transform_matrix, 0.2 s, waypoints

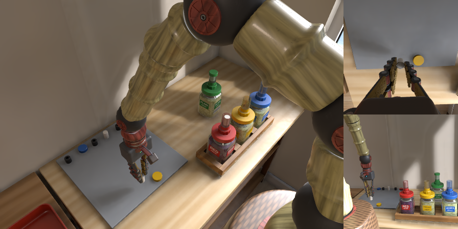R 521 72 101, 0 0 -100, 0 -100 0, 19. Base. Camera 101 336 854, 51 -51 -70, -71 -70 -1
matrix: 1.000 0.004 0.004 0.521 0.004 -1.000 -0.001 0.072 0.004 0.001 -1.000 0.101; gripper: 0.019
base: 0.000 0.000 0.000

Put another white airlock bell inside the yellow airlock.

matrix: 1.000 0.003 -0.002 0.510 0.003 -1.000 -0.002 0.034 -0.002 0.002 -1.000 0.151; gripper: 0.014
